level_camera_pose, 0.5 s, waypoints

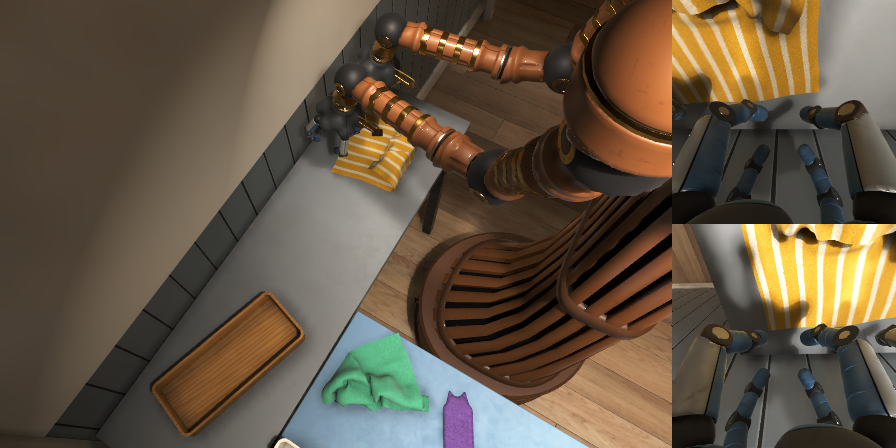R 10 1258 986, -21 97 13, -96 -18 -22, 70, tips 0 -45 179, 45 0 179, 0 45 179, -45 0 179. L -87 1260 840, -22 97 13, 21 18 -96, 70, tips 0 44 179, 45 0 179, 0 -45 179, -45 0 179. Base. Camera 1347, -6 91 41, 100 6 0
R503815497479597513404482478070t500500500i500500500m500500500r500500500 L478815460478597513521518404070t500500500i500500500m500500500r500500500 B500500500

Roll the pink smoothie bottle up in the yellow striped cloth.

R500813499471594519406476477070i501500499 L475813461471594518520524405070i501500500m500499501r499500500
